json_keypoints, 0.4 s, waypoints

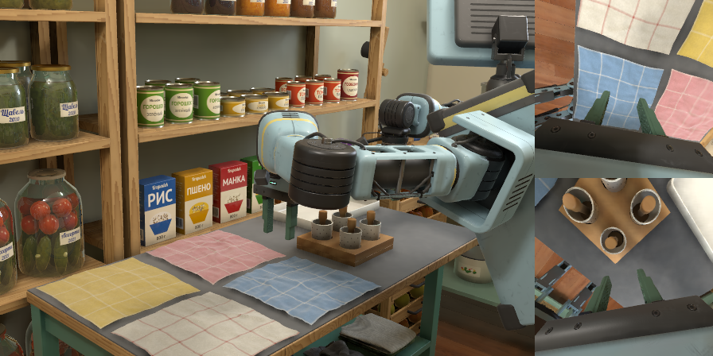R 404 -58 144, 0 1 -100, 86 -50 -1, 46. L 406 380 148, 1 0 -100, 100 1 1, 49. Base. Camera -388 1320 575, 64 -73 -25, -74 -67 3
{"right": {"points": [404.2, -59.5, 264.4, 375.3, -41.4, 144.7, 432.2, -74.6, 144.1]}, "left": {"points": [405.5, 380.6, 267.8, 440.8, 380.9, 148.0, 372.1, 380.0, 147.5]}, "base": [0.0, 0.0, 0.000]}

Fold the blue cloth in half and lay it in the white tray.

{"right": {"points": [395.4, -84.1, 265.6, 360.9, -81.5, 145.6, 429.7, -84.7, 145.5]}, "left": {"points": [394.6, 397.7, 265.6, 429.8, 398.1, 145.8, 361.1, 397.2, 145.3]}, "base": [0.2, 0.0, 0.000]}
